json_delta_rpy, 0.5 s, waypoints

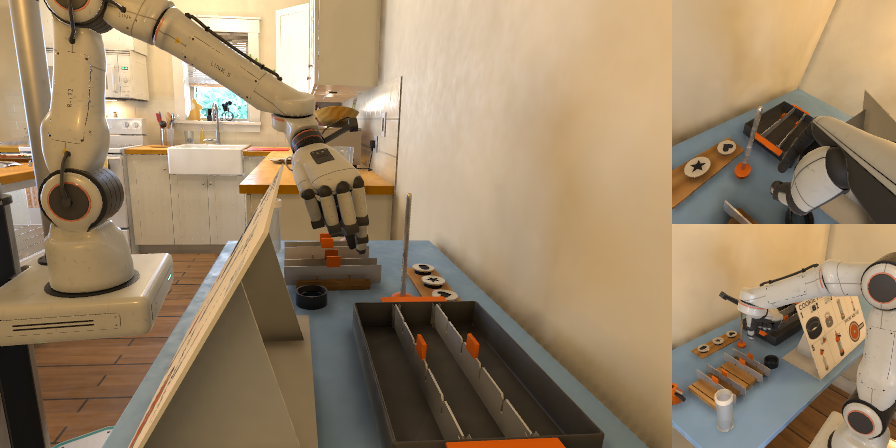R 567 -175 117, 26 -6 -96, 9 -99 9, 5, tips 21 47 176, 22 85 178, 9 62 106, -14 57 94, -30 56 84. Camera 372 -891 332, 21 95 -24, 98 -21 2

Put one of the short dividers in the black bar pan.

{"arm": {"position": {"x": -32.1, "y": 58.5, "z": -9.6}, "rotation": {"roll": 4.8, "pitch": -4.0, "yaw": -14.4}, "thumb": {"thumb_x": 0.8, "thumb_y": -0.1, "thumb_z": 0.0}, "index": {"index_x": 0.0, "index_y": 0.5, "index_z": 0.0}, "middle": {"middle_x": -0.4, "middle_y": 0.2, "middle_z": -0.6}, "ring": {"ring_x": -0.1, "ring_y": 0.0, "ring_z": 0.2}, "little": {"little_x": 0.4, "little_y": -0.3, "little_z": 0.3}}}
